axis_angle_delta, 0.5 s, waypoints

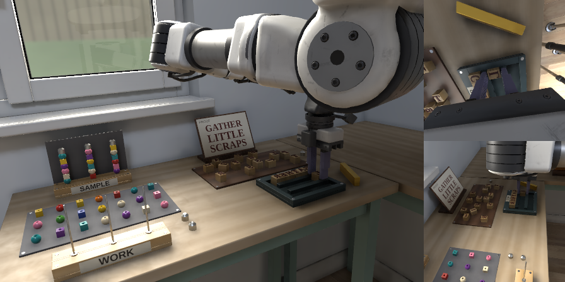R 451 -372 28, 0 0 -100, -94 35 0, 31. Base. Camera 129 339 336, 67 -69 -27, -72 -69 -6

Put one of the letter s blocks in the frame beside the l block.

position: 4.2 -0.1 3.0; rotation: 0.00 0.00 -1.00 17.0
base: 0.0 0.0 0.0
